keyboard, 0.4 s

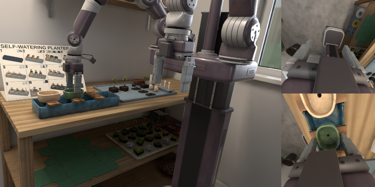R -288 272 949, -1 100 -1, -65 0 76, 77. L 99 129 595, 0 100 0, -65 0 76, 94. Base. Camera 380, 3 27 96, 99 -10 0

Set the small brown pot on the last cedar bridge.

R> d24 r38 w45 k1 l2 L> d1
